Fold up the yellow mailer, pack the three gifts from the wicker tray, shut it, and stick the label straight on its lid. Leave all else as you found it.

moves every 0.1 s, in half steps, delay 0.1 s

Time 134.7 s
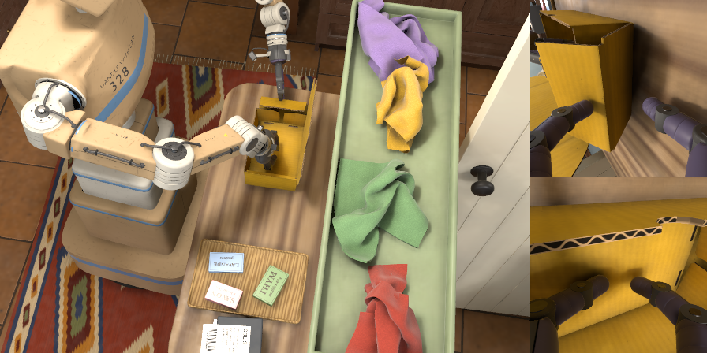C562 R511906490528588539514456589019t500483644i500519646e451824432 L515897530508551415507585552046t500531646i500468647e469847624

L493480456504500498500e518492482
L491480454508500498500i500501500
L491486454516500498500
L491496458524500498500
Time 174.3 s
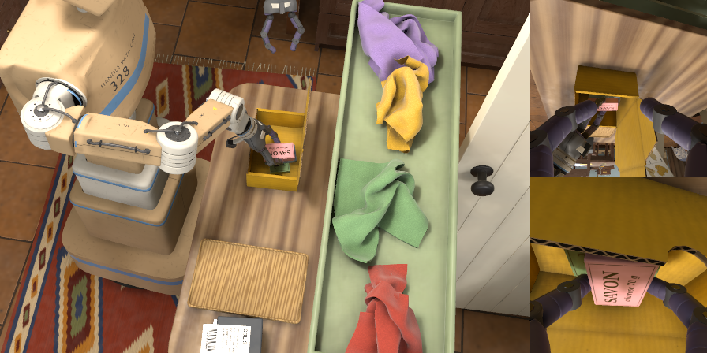C562 R513901488554584505491500600047t500468646i500532646e453819440 L516869554509582443599500515040t500528646i500472646e472806634

R498504498t500499500i500499500
Rt500498500i500502500
Rt500496500i500504500
Rt500492500i500508500
Rt500492500i500508500
Rt500495500i500505500
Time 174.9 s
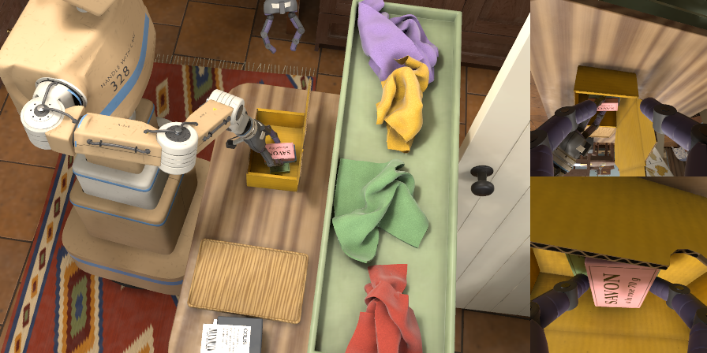C562 R513902488554584505491500600056t500464646i500536646e453819440 L516869554509582443599500515040t500528646i500472646e472806634

Ri500501500
hold
R498498498
R494474498
R484434500
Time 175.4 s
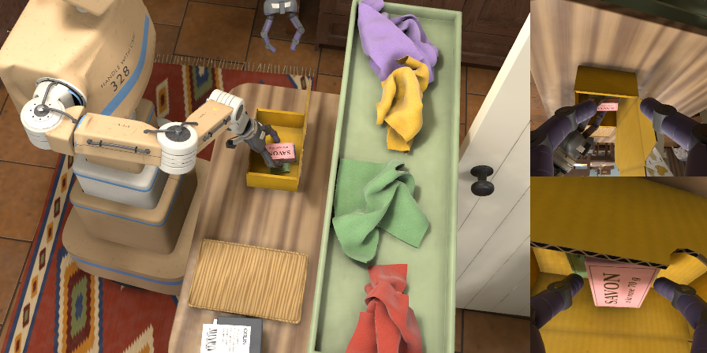C562 R512901487554584505491500600065t500459646i500541646e453817439 L516869554509582443599500515040t500528646i500472646e472806634

R480412488500494500500e498436470
R480412468500484500500e487432444
R481432448500474500500
R485456434500466500500
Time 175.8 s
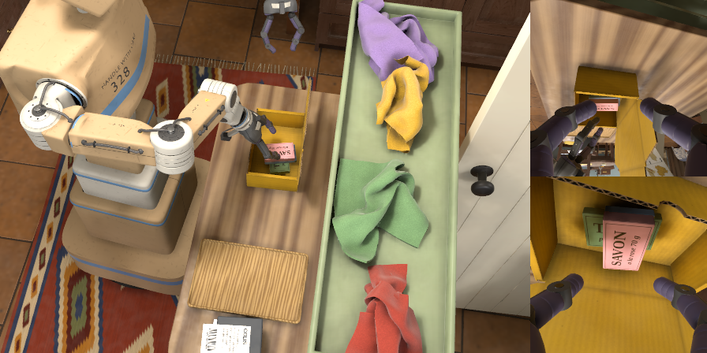C562 R509884485554583508485500599065t500459646i500541646e451807432 L516869554509582443599500515040t500528646i500472646e472806634

R487474426500462500500
R489482426502462500500
R491486428502464500500
R491486426502462500500
